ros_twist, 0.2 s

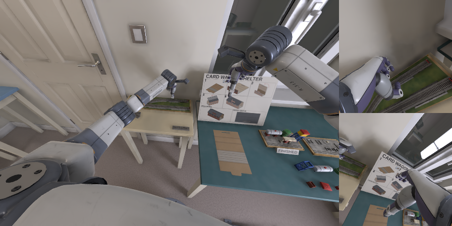R 616 -103 307, 0 0 -100, 100 0 0, 96, tips 15 -12 123, 21 106 124, 4 106 125, -13 107 122, -28 104 102. L 758 200 74, -3 -4 -100, -98 -18 4, 22, tips 18 -23 107, 16 -75 108, 6 -45 62, -10 -42 56, -22 -41 51. Camera 125 24 607, 64 21 -74, 31 -95 0

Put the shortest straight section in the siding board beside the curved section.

right_twist: {linear: {x: 0.000, y: 0.000, z: 0.000}, angular: {x: 0.00, y: 0.00, z: 0.00}}
right_gripper: {position: 0.096}
right_thumb: {thumb_x: 0.000, thumb_y: 0.000, thumb_z: 0.000}
right_index: {index_x: 0.000, index_y: 0.000, index_z: 0.000}
right_middle: {middle_x: 0.000, middle_y: 0.000, middle_z: 0.000}
right_ring: {ring_x: 0.000, ring_y: 0.000, ring_z: 0.000}
right_little: {little_x: 0.000, little_y: 0.000, little_z: 0.000}
left_twist: {linear: {x: -0.159, y: -0.032, z: 0.126}, angular: {x: 0.00, y: 0.00, z: 0.00}}
left_gripper: {position: 0.021}
left_thumb: {thumb_x: 0.000, thumb_y: 0.000, thumb_z: 0.000}
left_index: {index_x: 0.001, index_y: 0.018, index_z: 0.001}
left_middle: {middle_x: 0.000, middle_y: 0.003, middle_z: 0.024}
left_ring: {ring_x: 0.001, ring_y: 0.011, ring_z: 0.016}
left_little: {little_x: 0.000, little_y: 0.000, little_z: 0.000}
